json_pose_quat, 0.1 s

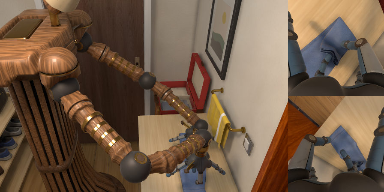R 690 -319 229, 0 0 -100, 1 100 0, 50, tips 0 -35 179, 146 0 157, 0 35 178, -146 0 157. L 758 42 118, 0 47 -88, 1 88 47, 50, tips 0 35 179, 146 0 158, 0 -35 179, -146 0 158. Base. Camera 381 -1128 1341, 4 81 -58, 100 -5 -1
{"right": {"position": [0.690, -0.319, 0.229], "rotation": [0.002, -0.005, -1.000, -0.002], "gripper": 0.050, "thumb": [0.000, -0.035, 0.179], "index": [0.146, 0.000, 0.157], "middle": [0.000, 0.035, 0.178], "ring": [-0.146, 0.000, 0.157]}, "left": {"position": [0.758, 0.042, 0.118], "rotation": [0.000, 0.004, 0.971, 0.241], "gripper": 0.050, "thumb": [0.000, 0.035, 0.179], "index": [0.146, 0.000, 0.158], "middle": [0.000, -0.035, 0.179], "ring": [-0.146, 0.000, 0.158]}, "base": [0.000, 0.000, 0.000]}

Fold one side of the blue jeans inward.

{"right": {"gripper": 0.051, "index": [0.146, 0.000, 0.158], "ring": [-0.146, 0.000, 0.158]}, "left": {"position": [0.758, 0.039, 0.118], "rotation": [0.000, 0.004, 0.972, 0.237], "index": [0.146, 0.000, 0.157], "ring": [-0.146, 0.000, 0.157]}}
